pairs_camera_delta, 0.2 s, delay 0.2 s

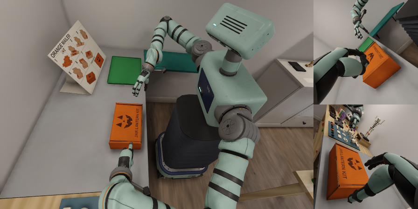R -86 -69 766, -20 83 52, -50 37 -78, 76, tips 13 -5 105, 18 83 106, 4 83 105. L -113 207 551, -15 34 93, 2 94 -34, 0, tips 27 -66 79, 24 -92 102, 5 -33 53. Base. Camera 1486, 14 -61 -78

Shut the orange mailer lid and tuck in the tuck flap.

done
